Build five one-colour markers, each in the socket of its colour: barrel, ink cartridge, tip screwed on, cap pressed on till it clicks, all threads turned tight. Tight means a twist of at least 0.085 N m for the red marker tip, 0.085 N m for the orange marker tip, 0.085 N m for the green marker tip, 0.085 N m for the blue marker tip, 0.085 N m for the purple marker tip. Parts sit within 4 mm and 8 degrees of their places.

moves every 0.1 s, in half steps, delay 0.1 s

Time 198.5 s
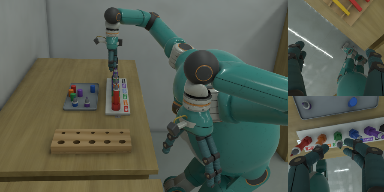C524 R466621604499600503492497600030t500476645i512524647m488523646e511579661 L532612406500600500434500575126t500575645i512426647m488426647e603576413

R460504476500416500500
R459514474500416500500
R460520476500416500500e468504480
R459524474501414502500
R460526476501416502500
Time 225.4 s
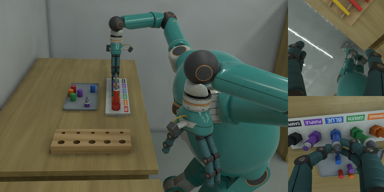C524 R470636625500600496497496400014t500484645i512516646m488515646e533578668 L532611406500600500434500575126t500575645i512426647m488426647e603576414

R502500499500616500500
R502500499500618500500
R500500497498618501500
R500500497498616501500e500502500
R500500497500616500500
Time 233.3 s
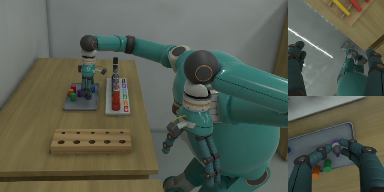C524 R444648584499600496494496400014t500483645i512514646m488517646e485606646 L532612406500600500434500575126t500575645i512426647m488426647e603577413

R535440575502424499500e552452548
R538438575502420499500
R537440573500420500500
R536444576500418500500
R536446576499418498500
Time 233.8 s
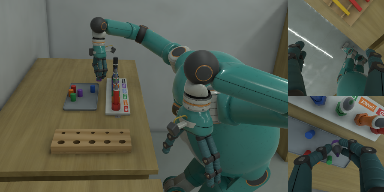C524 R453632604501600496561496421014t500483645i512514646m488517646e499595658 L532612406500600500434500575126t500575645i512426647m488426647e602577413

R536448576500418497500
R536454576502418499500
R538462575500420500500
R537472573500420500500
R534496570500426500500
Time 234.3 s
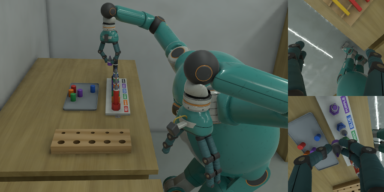C524 R464620625504600498599496484014t500483645i512514646m488517646e519584666 L532612406500600500434500575126t500575645i512426647m488426647e602577413

R528518560500436497500
R519540542502454499500
R511552522500474500500
R505538509500490500500
hold
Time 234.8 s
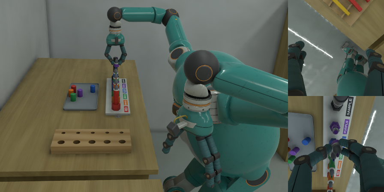C524 R469628636505600500596495527014t500483645i512514646m488517646e535574666 L532612406500600500434500575126t500575645i512426647m488426647e602577413

hold
hold
R496504514500502500500
R492508528497506500500
R493508529497506500500
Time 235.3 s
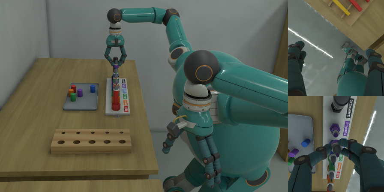C524 R468629639505600499597496525014t500483645i512514646m488517646e536573666 L532612406500600500434500575126t500575645i512426647m488426647e602577413

R495508519500504500500
R498510510
R500514503
R500516500
R500516500
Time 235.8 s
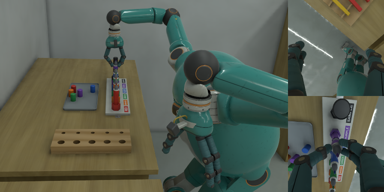C524 R467632642505600499597496523014t500483645i512514646m488517646e536573666 L532612406500600500434500575126t500575645i512426647m488426647e602577413

R500516500
R500512500
R500506500
hold
Ri500492498m500489496
hold
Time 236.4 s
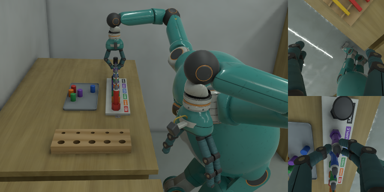C524 R467635642504600499597496523014t500483645i512514646m488517646e536573666 L532612406500600500434500575126t500575645i512426647m488426647e602577413

R500502500499504498500
R500502500500528500500
R500502500500556500500
R501502502500584500500
R501502502498604501500
R501502502498612501500e514488499
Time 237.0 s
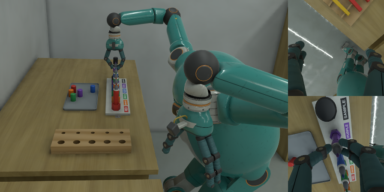C524 R468635642504600497599496486014t500483645i512514647m488517646e537572665 L532612406500600500434500575126t500575645i512426647m488426647e602577413

R503502500500614500500
R502502499500614500500
R502502499500614500500
R502502499500614503500
R502502499500612503500
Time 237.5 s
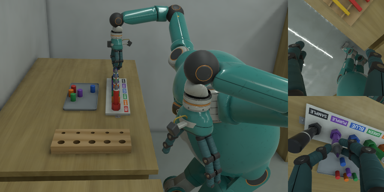C524 R468635642500600495536496407014t500483645i512514647m488516646e540568664 L532612406500600500434500575126t500575645i512426647m488426647e603577413

R500502497500614500500
R499502498500614500500
R499502498498612501500
R499500498498612501500
R499500498500614500500
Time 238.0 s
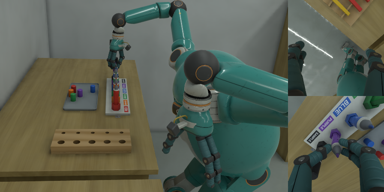C524 R468635642495600498437496423014t500483645i512514647m488516646e543561660 L532612406500600500434500575126t500575645i512426647m488426647e603577413

R499502498500614500500
R499500498501614502500
R499500498501614502500
R497502497500612503500e489482480
R497500500498608501500e490500498
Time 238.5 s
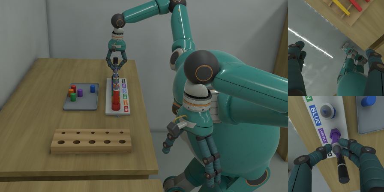C524 R468635641496600504402496518014t500483645i512514647m488516646e540554654 L532612406500600500434500575126t500575645i512426647m488426647e603577413

R497500500498608501500e489514509
R497502500500608500500e489516512
R497500500501608502500e489516512
R497500500501612502500e490516513
R498500501498614501500e491506505
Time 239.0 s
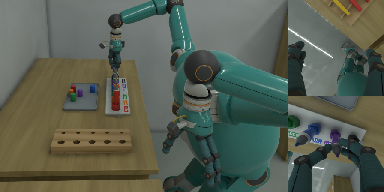C524 R468635641501600505464495593014t500483645i512513647m488516646e537557655 L532611406500600500434500575126t500575645i512426647m488426647e602577413

R498500501498614501500e493504501
R498500501500614500500
R498500501500610500500
R498500501501592502500
R500500500501568502500
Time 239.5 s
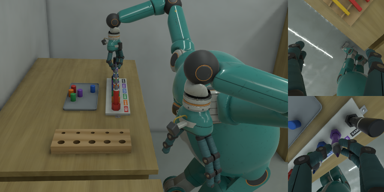C524 R467635642505600502563496577014t500483645i512514647m488516646e535556654 L532611406500600500434500575126t500575645i512426647m488426647e602577413

R500500500500538500500
R501500502500514500500
R500500500
R500500500500500500500
hold
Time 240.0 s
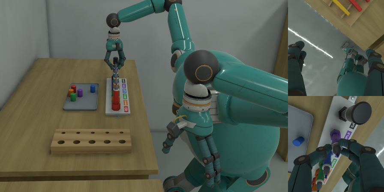C524 R467635642505600501585496553014t500483645i512514647m488516646e535553651 L532611406500600500434500575126t500575645i512426647m488426647e602577413

Rt500509497i500494498m500492497
R502498499501500502500t500503499i500498499m500497499
R502498499503498503500t500499500i500501500m500501500
R500498497503490503500t500498500i500502500m500502500
R500498497501476502500t500497500i500503500m500503500
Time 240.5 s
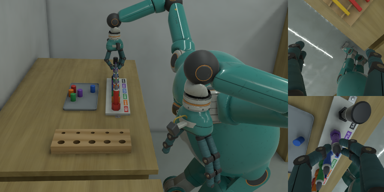C524 R467635642503600502584496554017t500482645i512515647m488518646e536553651 L532612406500600500434500575126t500575645i512426647m488426647e602577413

R502498499500444500500t500496500i500504500m500504500
R503498500502412499500t500495500i500508500m500506500
R502496499502396499500t500497500m500503500
R502496499499392498500i500504500
R503498500499392498500
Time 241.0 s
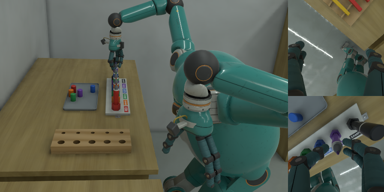C524 R468634641501600504530496595029t500476645i512522647m488523647e538557655 L532612406500600500434500575126t500575645i512426647m488426647e602577413

R501500502500394500500
R501500502502394499500
R503500500502394499500
R503500500500392500500
R501500502499392498500
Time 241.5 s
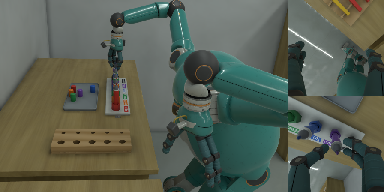C524 R468634641497600503436496577029t500476645i512523647m488523647e540562660 L532612406500600500434500575126t500575645i512426647m488426647e602577413

R500500503500392497500
R500500503502394499500
R500500503500394500500
R501500502500392500500
R498500501500392500500
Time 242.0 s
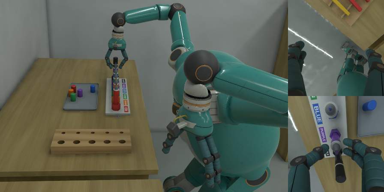C524 R468634642496600500401496487029t500476645i512523647m488523647e542566663 L532612406500600500434500575126t500575645i512426647m488426647e602577413

R498500501500394500500
R498500501500394497500
R498500501502392499500
R498500501500392500500
R498502501500392500500
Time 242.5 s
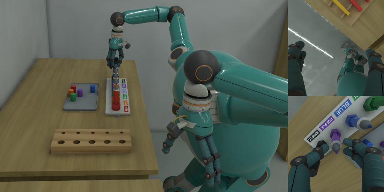C524 R468634642498600496457496410029t500476645i512523647m488523647e541570665 L532612406500600500434500575126t500575645i512426647m488426647e602577413

R498502501502392499500
R497504500502398499500t500504500i500495499m500496500
R499504498500420500500t500505500i500494499m500495500
R500504500500448500500t500505500
R500502500500474500500t500505500i500495500m500495500
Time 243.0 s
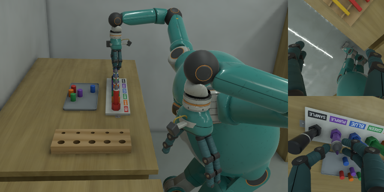C524 R468635642501600497544496410021t500481645i512518646m488519647e538573666 L532612406500600500434500575126t500575645i512426647m488426647e602577413

R500502500t500505500i500496500m500495500
Rt500500499i500501500m500495500
R500500500500506500500t500503499i500498499m500499499
R500500500500528500500t500508497i500494498m500496498
R501500502500556500500t500511497i500492498m500495498
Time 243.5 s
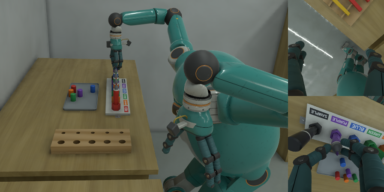C524 R468635642501600496540496408017t500483645i512517646m488517646e539573666 L532612406500600500434500575126t500575645i512426647m488426647e602577413

R503500500500584500500t500509497m500494498e507496499
R502500499500604500500m500493498
R502502499500612500500
R502502499500614500500t500509496
R502500499498614501500t500510496i500492497
